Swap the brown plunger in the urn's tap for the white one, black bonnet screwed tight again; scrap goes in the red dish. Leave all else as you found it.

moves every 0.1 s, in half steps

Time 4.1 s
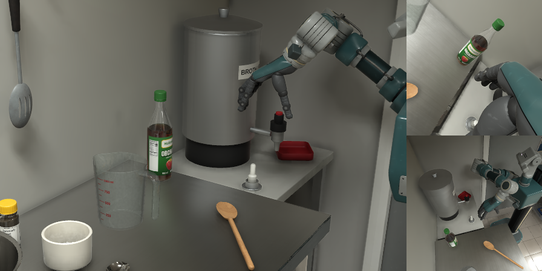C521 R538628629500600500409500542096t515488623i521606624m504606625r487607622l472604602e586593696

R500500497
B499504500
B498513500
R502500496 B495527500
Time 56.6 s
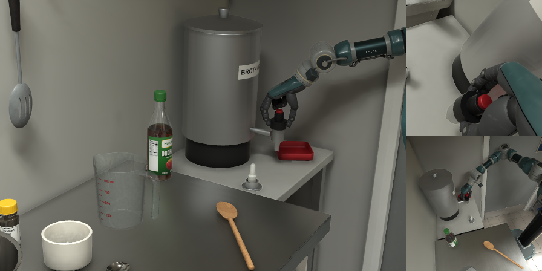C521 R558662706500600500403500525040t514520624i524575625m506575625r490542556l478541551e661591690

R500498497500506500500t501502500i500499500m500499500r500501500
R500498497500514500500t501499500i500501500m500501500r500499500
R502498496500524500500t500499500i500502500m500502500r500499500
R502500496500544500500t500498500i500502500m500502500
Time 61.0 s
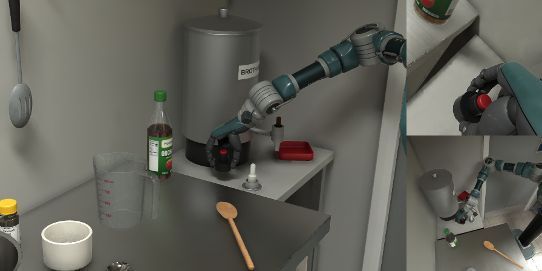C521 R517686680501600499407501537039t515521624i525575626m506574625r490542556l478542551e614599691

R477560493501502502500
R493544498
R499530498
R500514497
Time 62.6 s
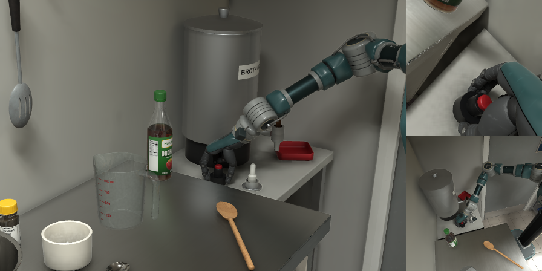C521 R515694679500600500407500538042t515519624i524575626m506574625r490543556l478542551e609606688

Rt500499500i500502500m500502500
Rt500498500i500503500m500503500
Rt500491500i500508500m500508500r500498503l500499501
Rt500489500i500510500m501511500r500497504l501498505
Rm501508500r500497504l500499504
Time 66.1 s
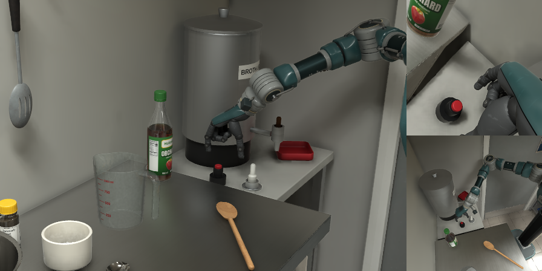C521 R519673680500600500408500540053t515498625i515589625m506543575r490540566l479540559e616596691

R579430520500508500500t500511500i500488500e582466515
R589430530500510500500t500511500i500488500
R592436538500510500500t500512500i500488500
R591442546500510500500t500511500i500488500
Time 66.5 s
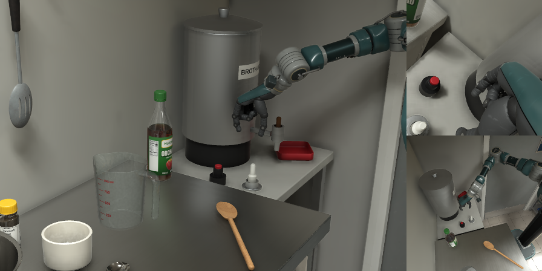C521 R535661686499600500411499546034t515510625i515576625m506543575r490540566l479540559e635590694

R589446553500510500500t500510500i500495500
R585452561500510497500t500509500i500495500
R578464566500510497500t500509500
R563482562500508500500t500505499i500490498m500500499
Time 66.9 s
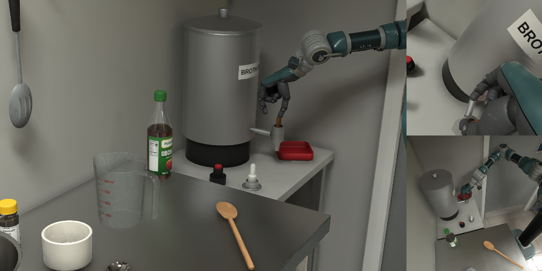C521 R554651701500600500415500553017t515523625i516568626m506543574r490540566l479540559e655589692

R546504550500508500500t499500500i500499500m500501500
R524526527t500502500i500499500
R509542508t501514497i501489497m500500498r500500498l500500499
R502542499t500503500i499502500m501500500r500500501l500499501
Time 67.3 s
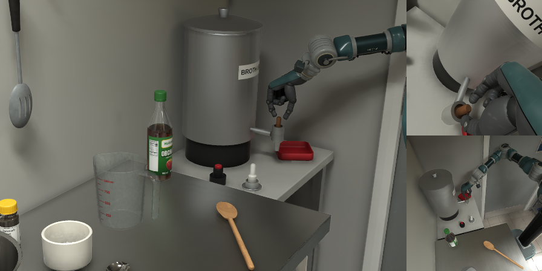C521 R558657706500600500416500555006t516531623i516559624m506544573r490540565l479540559e660590690

R500530497m500500501r500500501
R502516496i499509502r500500501
Ri500503501
R502498496t500499500
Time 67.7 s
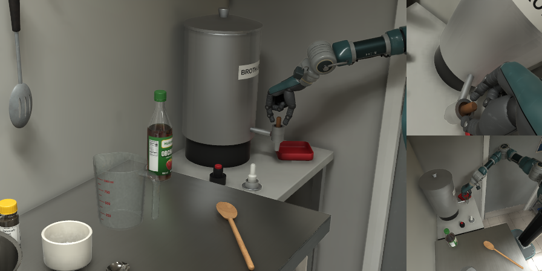C521 R558660706500600500416500555014t515527624i515568626m506544575r490540566l479539560e660591690

hold
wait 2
R500498497t500504500i500495499
R499498498t500505500i500493499
Ri500494500
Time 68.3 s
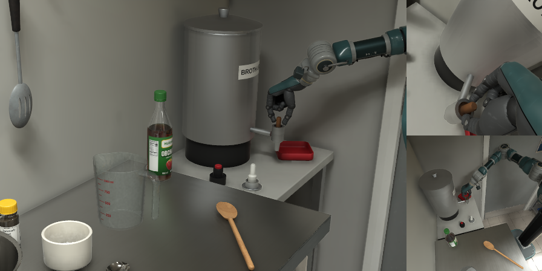C521 R558660706500600500416500555008t515531624i515562625m506544575r490540566l479539560e660591690

Rt500504500i500496500
Rt500504500i500496500
Rt500504500i500495500
Rt500499500i500498500
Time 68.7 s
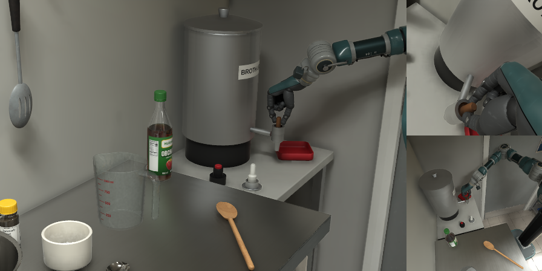C521 R558660706500600500416500555004t515533625i516560626m506544575r490540566l479539560e659591690

Rt501510497i502490496m500500498r500500499l500501499
Rt503520492i504481491m500500497r500500497l501500497
Rt503528488i505474487m500500497l501500497
Rt503526489i504475488m500500497r500500497l501500497
R501490494m500500497r500500497l501500497
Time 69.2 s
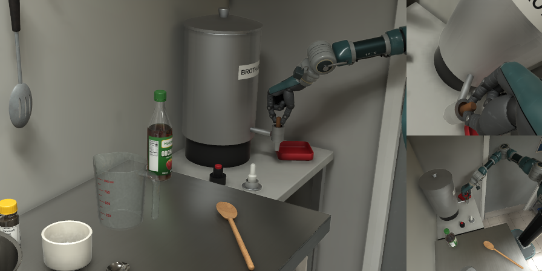C521 R558660707500600500417500555001t515535624i517558625m506544571r490540563l479539557e660591690

R501478494m500500497r500500497
R500464497m500500497r500500497l500500498
R500456497
R500454497m500500497r500501497l500501498
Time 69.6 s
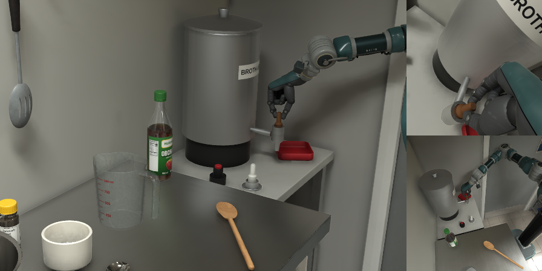C521 R558655707500600500416500555001t515535624i517558625m506544568r491540560l479539554e661590690

R500452497
R504454502m500500497l500501498
R509460511500502500500m500500497r499501499
R519484528500506500500
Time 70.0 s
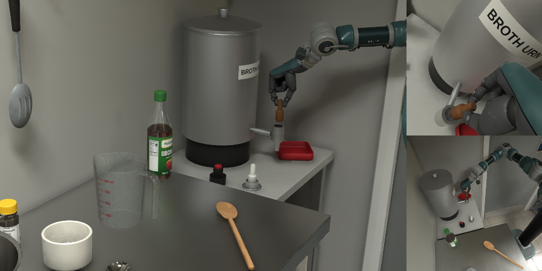C521 R559646707500600500417500555001t515535624i517558625m506544564r490541557l479540552e662589690

R529512548500508500500
R538540562500510500500m500501499r500501499l500501499
R542556571500512500500
R542566571500512500500
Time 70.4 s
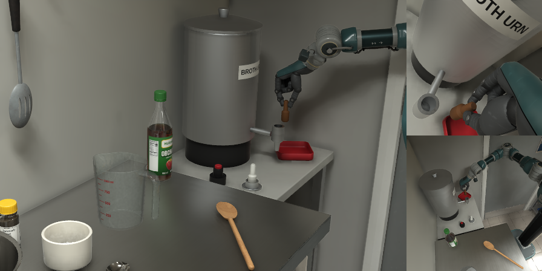C521 R565652720500600500421500561001t515535624i517558625m506545563r490542557l478541551e666590688

R542572568500512500500t504525489r500502499
R538574562502512499500
R534576557502512499500
R526570543501510502500
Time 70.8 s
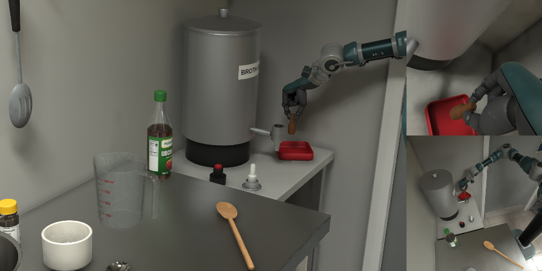C521 R572665732500600500425501566001t515536624i517558625m506545563r490543556l478541551e664592689

R518558527501508502500
R510536510
R503516500
hold
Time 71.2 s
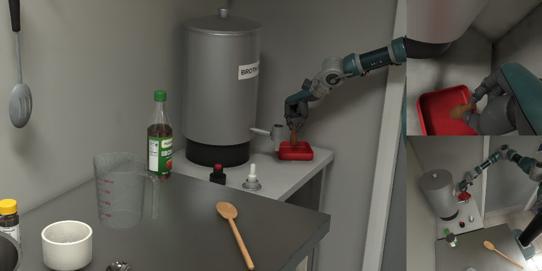C521 R575676737500600500428500570001t515536624i517558625m506545563r490543556l478541551e662593690

hold
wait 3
R502496496
hold
hold
